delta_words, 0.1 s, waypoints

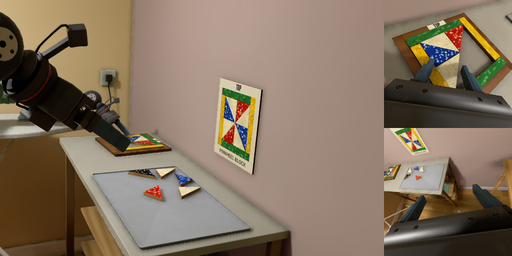R -132 167 626, 53 60 61, 69 12 -71, 110. L -271 506 1811, 72 67 -18, -24 0 -97, 64. Base. Camera 540, 2 24 97, 100 -7 0

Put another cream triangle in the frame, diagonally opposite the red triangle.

R near 1 L right 0 cw 1 open 1 B500500500
